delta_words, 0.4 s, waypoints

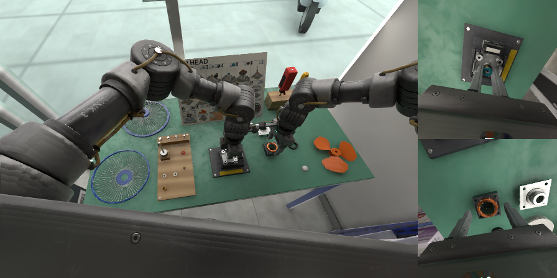R 282 643 373, 0 100 0, -15 0 99, 72. L 86 631 324, 0 100 0, 15 0 -99, 20. Camera 698, 0 85 53, 100 0 0

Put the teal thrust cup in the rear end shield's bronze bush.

R down 25 L down 12 close 20
